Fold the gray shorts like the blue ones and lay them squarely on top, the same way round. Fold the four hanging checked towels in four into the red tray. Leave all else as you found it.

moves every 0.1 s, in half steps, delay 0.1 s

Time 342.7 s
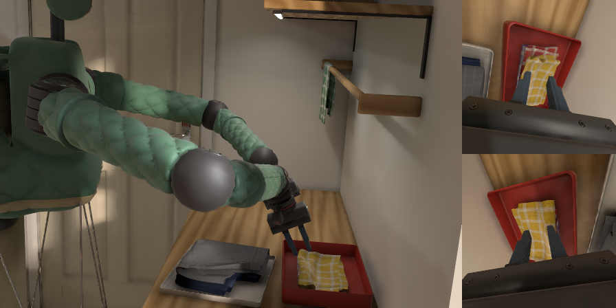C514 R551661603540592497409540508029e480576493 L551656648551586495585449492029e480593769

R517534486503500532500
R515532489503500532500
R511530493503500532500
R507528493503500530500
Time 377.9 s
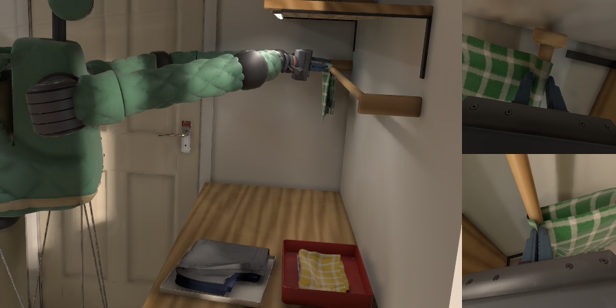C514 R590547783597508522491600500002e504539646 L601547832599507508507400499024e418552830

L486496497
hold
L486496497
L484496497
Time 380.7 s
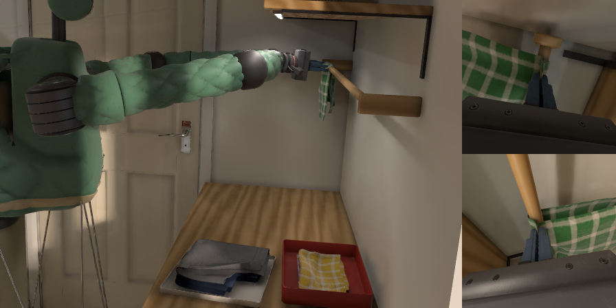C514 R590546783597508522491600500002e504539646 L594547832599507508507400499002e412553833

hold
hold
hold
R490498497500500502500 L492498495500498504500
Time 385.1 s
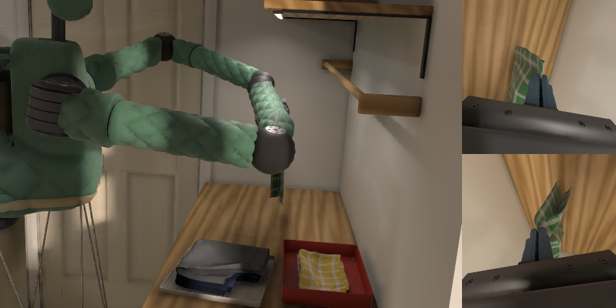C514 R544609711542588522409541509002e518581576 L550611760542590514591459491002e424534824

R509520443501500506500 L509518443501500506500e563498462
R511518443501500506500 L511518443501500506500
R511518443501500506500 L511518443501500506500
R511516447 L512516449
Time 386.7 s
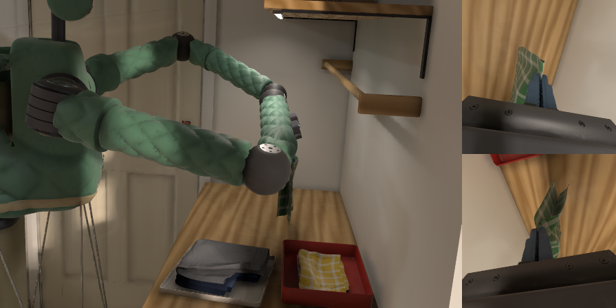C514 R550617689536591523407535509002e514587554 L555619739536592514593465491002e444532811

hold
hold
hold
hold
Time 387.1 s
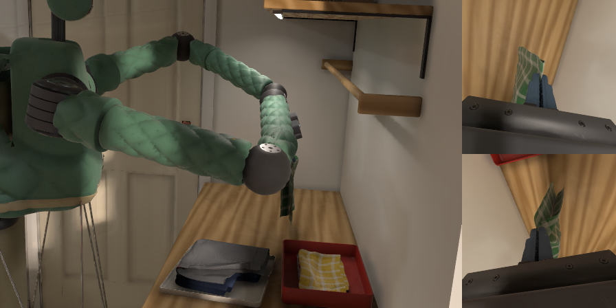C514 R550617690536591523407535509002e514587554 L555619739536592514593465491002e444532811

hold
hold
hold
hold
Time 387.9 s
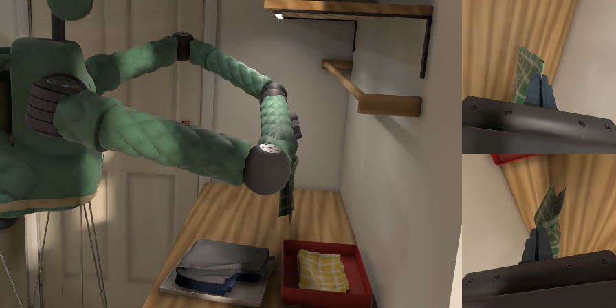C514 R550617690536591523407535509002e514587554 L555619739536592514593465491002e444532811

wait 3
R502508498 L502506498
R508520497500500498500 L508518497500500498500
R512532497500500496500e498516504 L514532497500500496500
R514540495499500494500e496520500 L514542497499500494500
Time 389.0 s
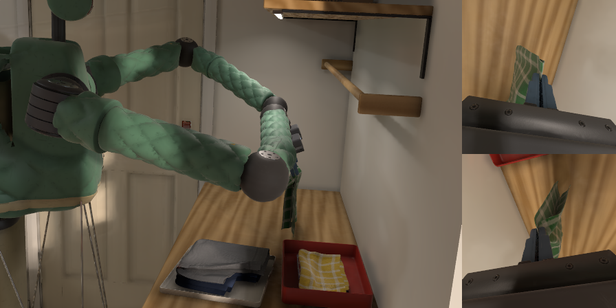C514 R553629689541589522409540509002e513592553 L559631738540590514591460492002e447538811

R484536499499500494500 L484536499500500496500e510524497
R476532500501500494500 L478530500500500496500
R470526501 L472524498502500496500
R468520501500500496500 L468520501500500496500
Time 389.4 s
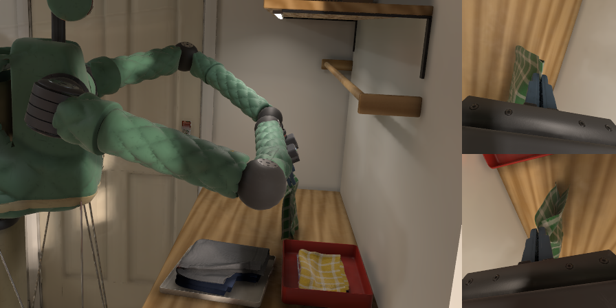C514 R551637690544587522410544509002e511596552 L557639739544589513590457492002e446542812

R464514501 L462516501500500496500
R460512501500500496500 L460514501499500494500
R460516501500500496500 L458514502
R458520502500500496500 L460520501500500496500e489516511
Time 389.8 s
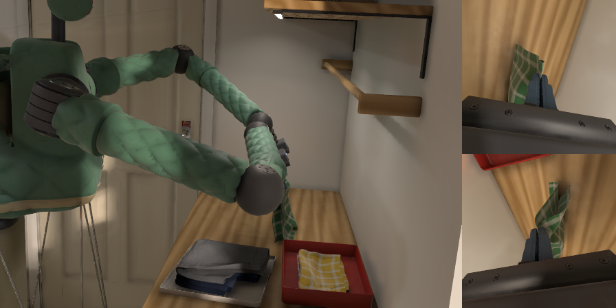C514 R544642690547586522412546508002e510600553 L549644739547587513588454492002e442545816

R460526501500500496500 L462526499500500496500
R460534501499500494500 L460532501499500494500
R460538501499500494500e495522508 L460536501
R460538501499500494500 L460538501500500496500
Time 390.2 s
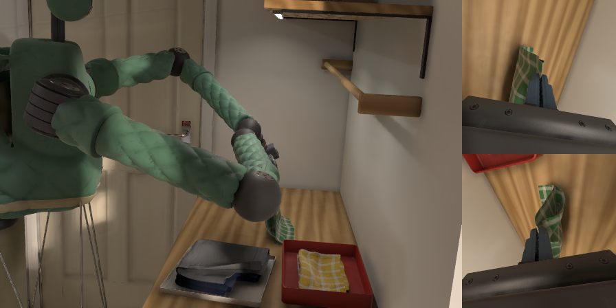C514 R536648691550584521413549508002e509604554 L541649740550586513587451492002e437549819

R460538499 L460538501499500494500
R458542500500500496500 L458540502499500494500
R458536502499500494500 L460538501501500494500
R460536501499500492500 L460536501501500492500
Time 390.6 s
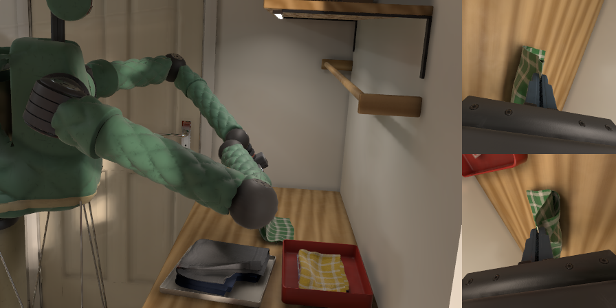C514 R527657692553582521415552508002e508609555 L533658741553584512585448492002e433555823

R458538502499500492500 L458536500499500492500e485532511
R458536502499500492500 L458534502499500492500e487528509
R456536502499500492500 L458536502499500492500
R458532502499500492500 L458536502499500492500
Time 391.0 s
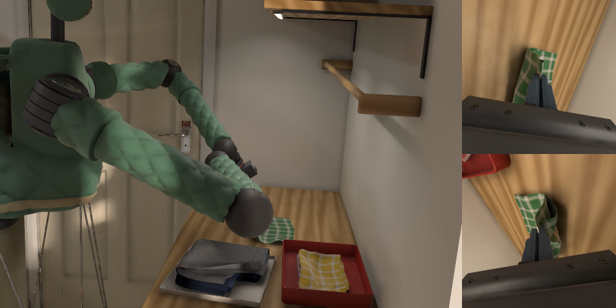C514 R519665693557580520418557508002e506616557 L525666742557581512582443493002e429562826

R456536502499500492500 L456536502499502492500
R458532502499500492500 L458530502499500492500
R458530502499500492500e494524519 L460528501499500492500
R460528501499500492500e496522518 L460528499499500492500
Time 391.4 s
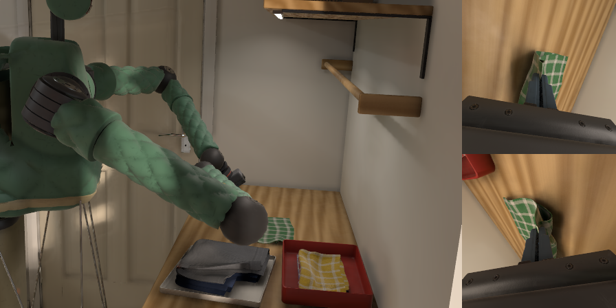C514 R510673693562576520421561507002e504622560 L516674742562578512578438493002e423569829

R460526501499500494500 L460526501499500494500
R460524501499500494500 L460522501500500496500e475534508
R460522501 L462522501500500496500e469542509
R462522501500500496500 L462522501499500494500
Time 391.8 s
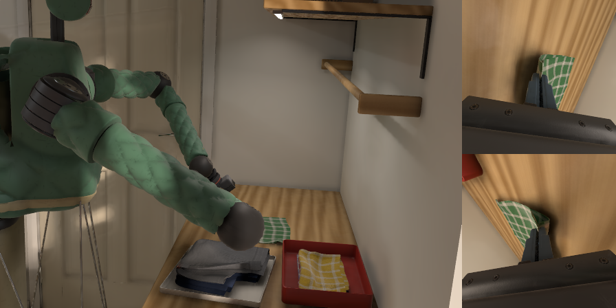C514 R502679694565573520424565507002e502627564 L508680743565575511576435493002e417575831

R464520501500500496500 L464518501499500494500
R466516501499500494500 L466514501500500496500
R468510501 L468508501500500496500
R470504501 L470504501
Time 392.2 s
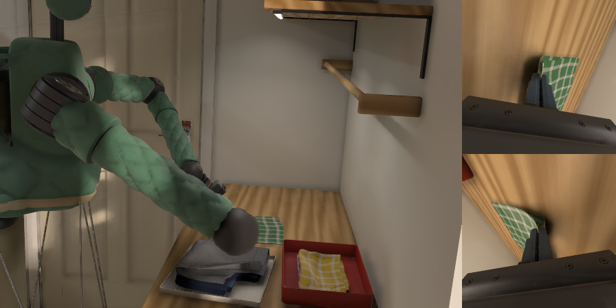C514 R494683695567571519427568507002e500632567 L500685744568573511574433493002e411581833

R476500500 L476502500
R480500500 L480500500
R484500499e501502508 L484500499
R490500499e503498508 L488498499
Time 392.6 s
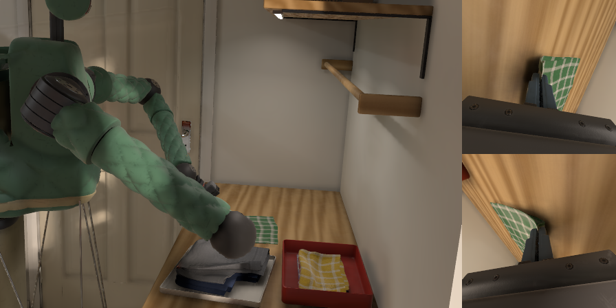C514 R489684695568571519427568507002e498635569 L495686744569572511573432493002e407583834

R494498499
hold
hold
hold
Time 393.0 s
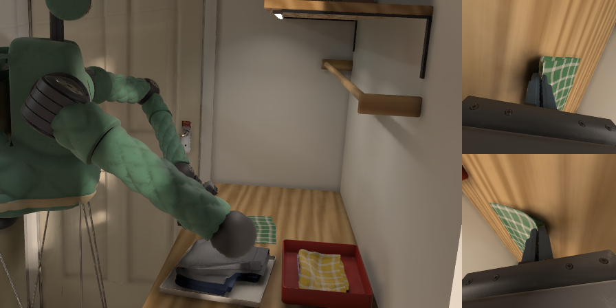C514 R488685695568571519427568507002e499635570 L494686744568572511573432493002e406583834

R502496498500500498510 L502496498502500500510
R504496498500500498511 L504496498502500500511
R504496498 L504496496
R502494498502500500507 L502494496500500500513
hold
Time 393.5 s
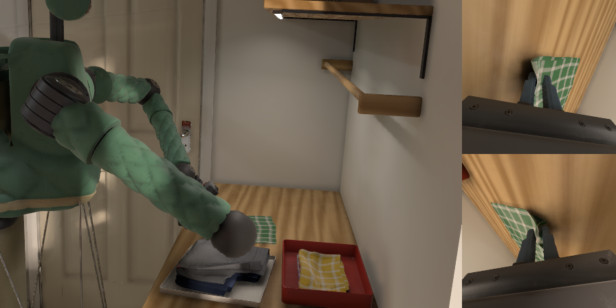C514 R489684695568570519427569507013e499634569 L495686744568572512573432493013e407583834

R500492496500500500500 L500494498
R498490496 L498490498
R496488496500500500503 L494486499
R490486495 L488482497
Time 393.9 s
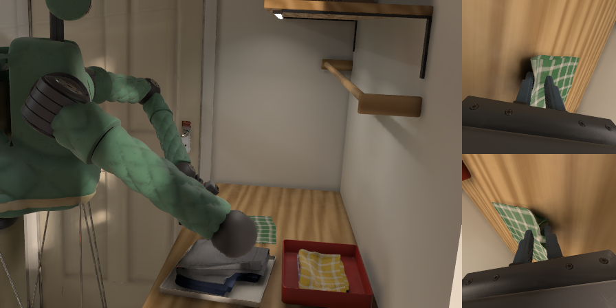C514 R489683695568571519427568507020e499634569 L495685744568572511573432493021e407582834

R485482493 L482476496500500500503
R479478494 L475472494e487488507
R477476494 L471470492e487486507
R486474497496498502500 L474470496498498502500e483486508
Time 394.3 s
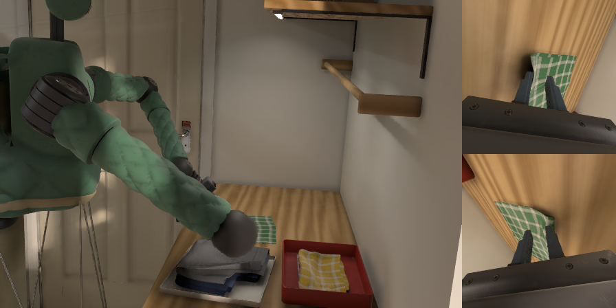C514 R486680694568571519427568507023e499634569 L492681744568572511573432493024e403581835

R498472502491496507507 L474472502494494505507e479484508
R507466507485494509500 L469464509489490509500
R509460511479492512512 L461456509485486513505
R511456513477490514500 L464456507485484515500
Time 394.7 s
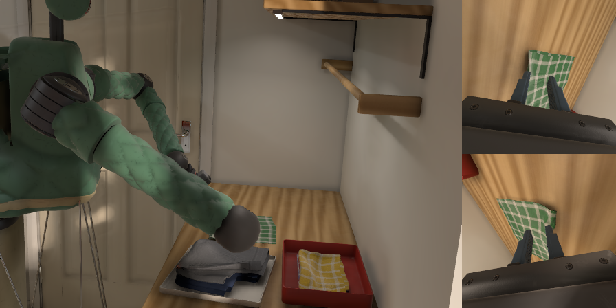C514 R485675695565574517424566501024e501631572 L486675744565575511575434499031e397577838

R515460513477488516503 L474460502485482517503
R523468512483482516500e525454512 L486466499487478517500
R531470515489474515503 L494470497489472515503
R535476513491472515500 L499476492493472515500
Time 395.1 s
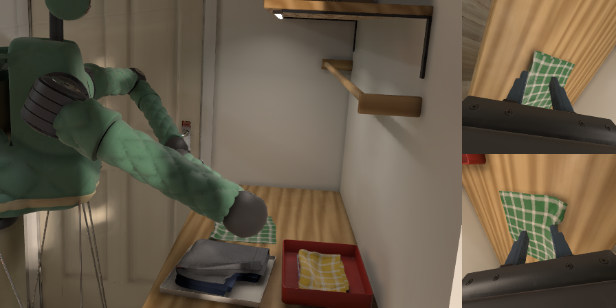C514 R489667698555583510419556483038e506622576 L480667746554583510582445516039e391572840

R539476513493472515503 L501476490493472515503e541488490
R545476512493472515500 L501478488493470515500e545488490
R545480512493472515504 L503480488493470515504e547490488
R549480512493470515500 L505482486493472515500e549492486
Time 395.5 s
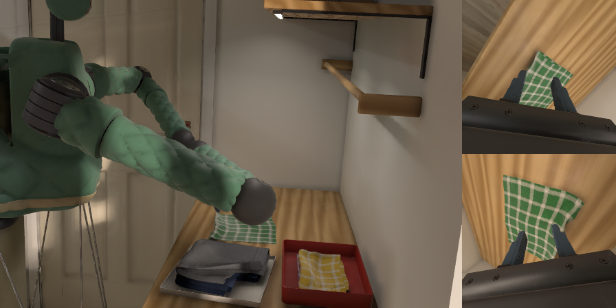C514 R497663701543589515419545464044e510613573 L480662745543589516581455537045e398570838

R549484510493470515503 L505484484493472515503e545494488
R549484512493470515500 L504484480491470515500e547492486
R545488512493472515503 L504488482493470515503
R543490512493472515500 L506490481493472515500
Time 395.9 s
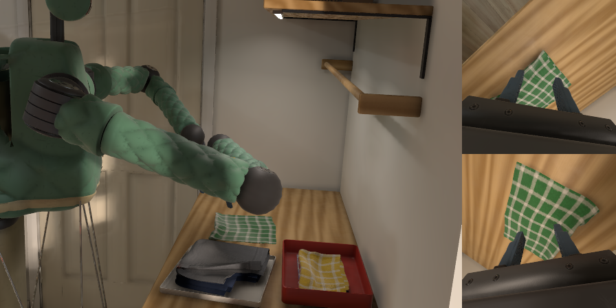C514 R508660704529594518424534444051e513605570 L482660741529594518576466556052e407569835

R539494511493472513500 L504494480493472513500
R535496513493470509500 L506496479491470509500
R533496515491468507504 L506498479491470507504
R531498515490468505500 L508500477490470505500
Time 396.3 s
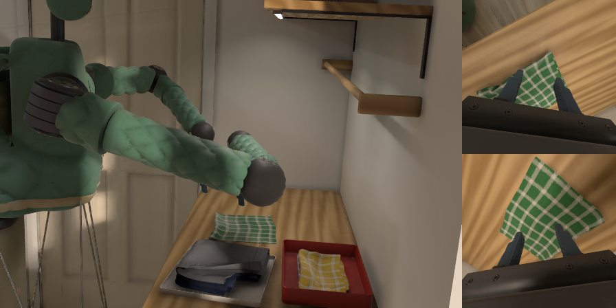C514 R517659707516597517435524428054e514600572 L483659738516597517565476573055e414569833

R529500514490470503500 L510500475490468505500
R529502514490470503500 L510502473490468505500e533506485
R529502514490470505503 L512502471490470503503
R529504516490468505500 L512504471490470503500
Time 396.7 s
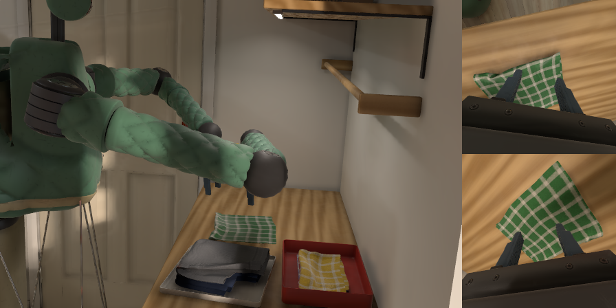C514 R524659711509599513453516413058e516596578 L486659733509599513547484587059e420570830

R528506518490468503500 L512506471488468505500
R526506518490470503500 L513508469488468505500
R524508518490470503504 L515508469490470503504
R521510516490470503500 L515510469490472503500
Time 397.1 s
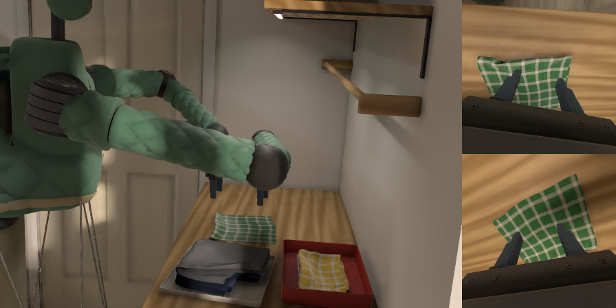C514 R530661715504600507474508404061e517594585 L489661727503600507526492596062e425573828

R519510514492472503500 L513510469492474503500
R515508511494480503500 L510508475494478503500e523508488
R509504507496486502500 L507506483496486502500e515506493
L501502490496492500500
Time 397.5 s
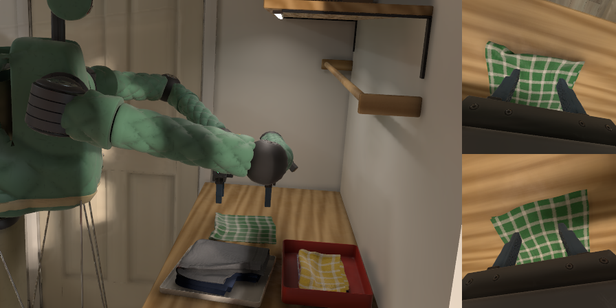C514 R535664718500600501493501400065e517593593 L492664722500600502508498600066e429576825

R500498498
L498496498500500500500
hold
R498498498 L500500496
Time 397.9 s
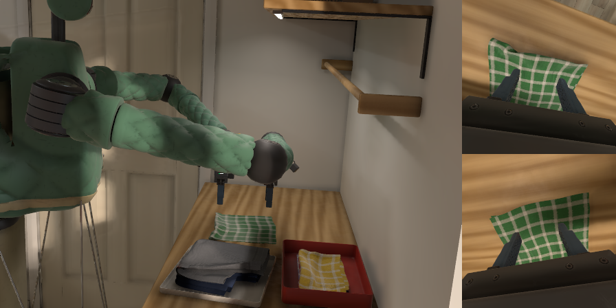C514 R535664719500600500496500400065e517593594 L492664721500600500504500600066e429576825

R498508498 L500510498
R496522498 L500522498
R494538499e495518516 L502536498
R494546499e494524519 L504546498
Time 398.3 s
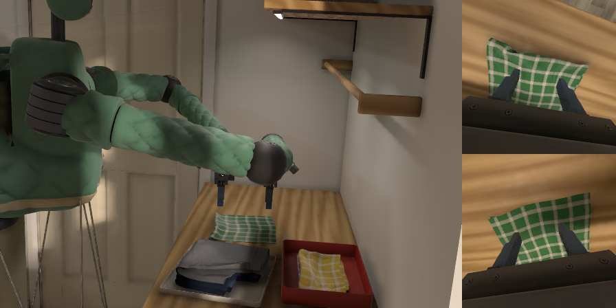C514 R535667719500600500496500400065e516594594 L492667721500600500504500600066e430577824

R494548499500498498500 L506550497
R494550499 L504550496
R496542498 L502542496500498498500
R498536496 L500536496e511520489
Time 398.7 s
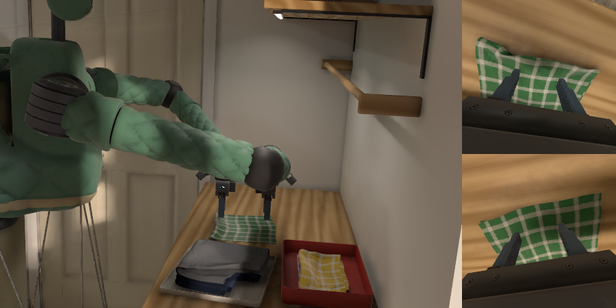C514 R534678719500600500497500400065e515599596 L494678721499600500504500600066e432583822

R498530498500500500500 L498530498e513512489
R498528498 L498528498
R498524498 L498524498500500500500
R500520496 L498522498
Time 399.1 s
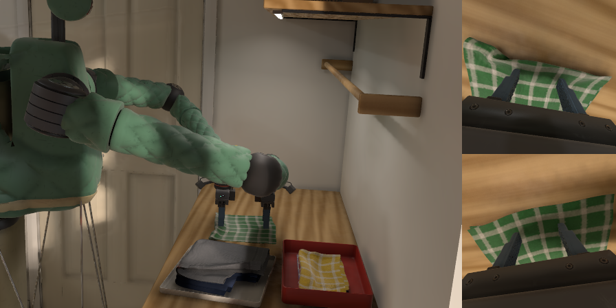C514 R534685719500600500497500400065e514603597 L494685720500600500503500600066e433585821

R498516498 L498516498
R498510498 L500510498
R498504498 L500504498
hold
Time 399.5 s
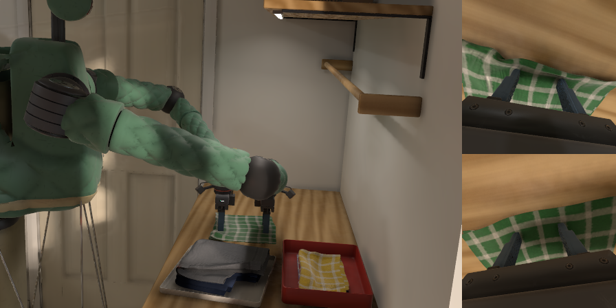C514 R534689719500600500497500400065e513605597 L494689720500600500503500600066e433588821

hold
R498504496500500500492 L500504496500500500492
R497504494500500500490 L500504496500500500490
R497504494500500502490 L499504494500500500490
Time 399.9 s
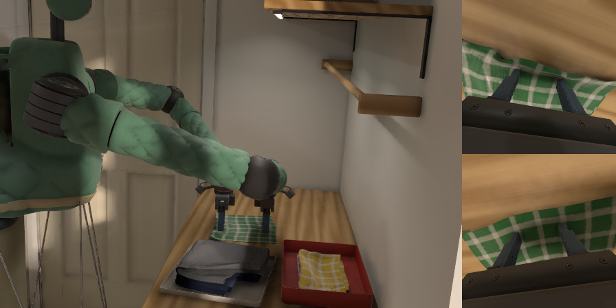C514 R534689719501600500497500400065e513605597 L494689720500600500503500600066e433588821

R499504492500500502490 L497502494500500500490
R499504492500500500490 L497502492500500500490
R499504492500500500490 L497502492500500500490
R497504492500500500490 L497502494502500500490
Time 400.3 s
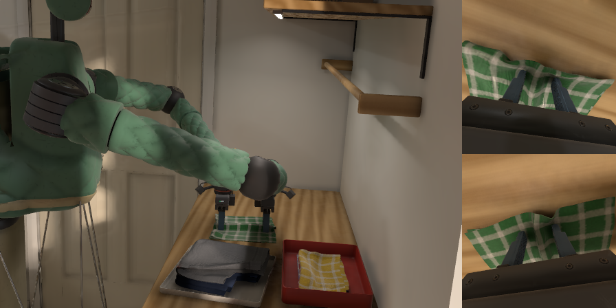C514 R534689718500600500497500400038e513605597 L494689719500600500503500600046e434588820

R497504492500500500490 L499502494500500500490
R497504490 L499502494500500500490
R497504492500500500493 L497502494500500500490
R499504492 L497502492500500500493
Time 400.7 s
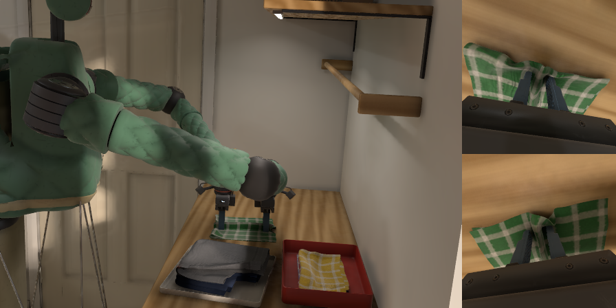C514 R534689717500600500497500400020e513605596 L494689719500600500503500600026e434588820

R499504492500500500492 L497502492500500500490
L497502492500500500491
R497504492500500500494 L497502494500500500492
R497504492500500500494 L497502494500500500494
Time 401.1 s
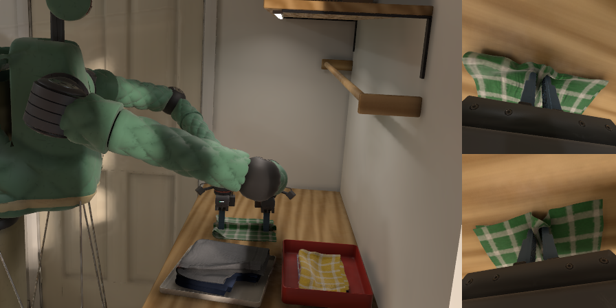C514 R534689717500600500497500400005e514605595 L494689718500600500503500600008e435588819

R497504492 L497502494
hold
hold
hold
R498498496 L498498496
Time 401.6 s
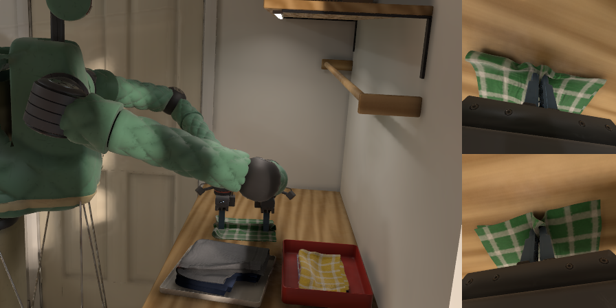C514 R534689716501600500497501400005e514605594 L494689717500600500503500600004e435589819

R498494496 L498492496
R500484496 L498484496
R500474496 L496474498
R498470498 L496470498
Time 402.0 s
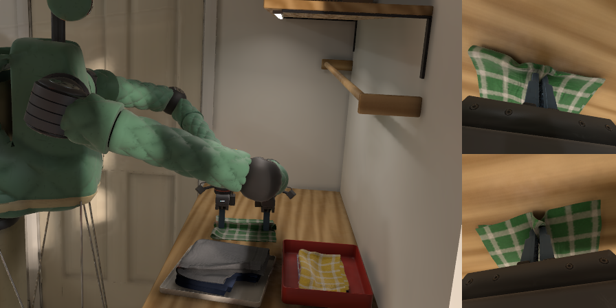C514 R534687716500600500497500400005e514605593 L494687717500600500503500600004e435588819

R498470498e503486512 L498468498
R498468498 L498470498
R500468498 L498470498
R500472498 L498472496
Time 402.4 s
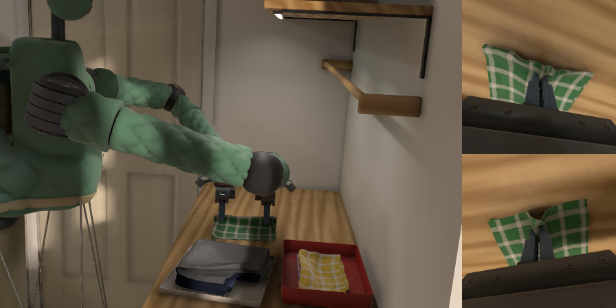C514 R534681716500600500497500400005e515601593 L494681717500600500503500600004e434585820

R500468498 L500468496e508486497
R498468496 L498468498e504486500
R498468496 L498470498e504486500
R498468498 L498470498e504490498
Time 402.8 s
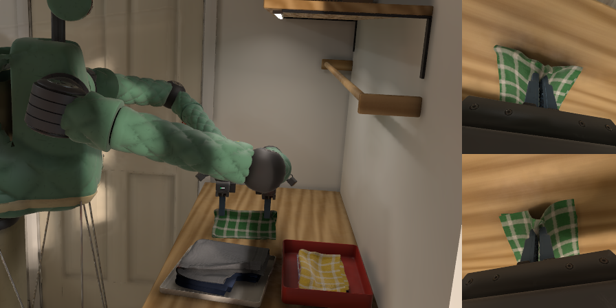C514 R534675716500600500497500400005e516598592 L494675717500600500503500600004e434582821

R498470500 L498470498
R498470500 L498470498
R498474498 L498474498
R500478496 L498480498
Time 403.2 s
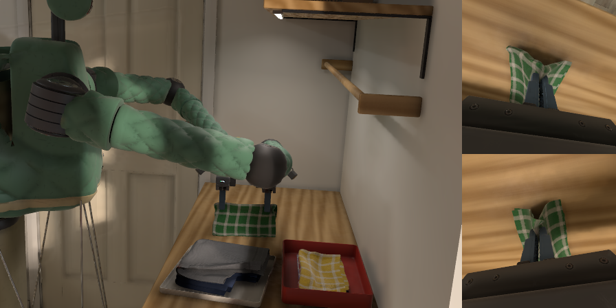C514 R534670716500600500497500400005e516595592 L494670717500600500503500600004e434579822

R500484496 L498484498
R498492498
hold
hold
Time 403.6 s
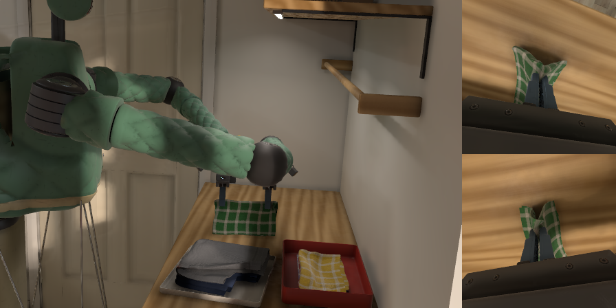C514 R534667716500600500497500400005e517594591 L494667717500600500503500600004e433578822

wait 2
R498494498 L498494496
R498490498 L498490496
R498486498 L498488498
R498484498 L498486498
